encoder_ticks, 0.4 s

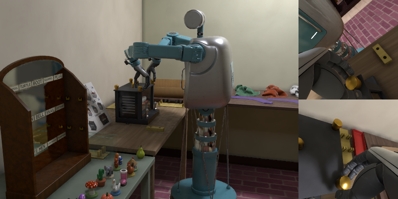R joints 110 33 -108 124 75 -92 132, 413 -141 248, -16 14 -98, 74 -65 -21, 33, tips 15 22 124, 24 71 126, 6 71 126. L joints 102 31 -100 97 118 -90 -109, 412 141 248, 20 3 -98, 97 15 20, 34, tips 16 -22 125, 24 -71 126, 6 -72 125. Torso joints 328. Base. Camera -249 2172 644, 28 -94 -22, -96 -28 0
3295,2420,823,3457,2900,1002,3554,33,15,22,124,24,71,126,6,71,126,3206,2404,906,3147,3389,1028,813,34,16,-22,125,24,-71,126,6,-72,125,328,0,0,2048

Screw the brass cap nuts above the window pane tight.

3301,2459,821,3485,2845,1076,3345,23,15,28,124,24,65,126,6,65,126,3218,2437,893,3164,3409,1117,992,24,15,-28,125,24,-65,126,6,-67,125,326,0,0,2048
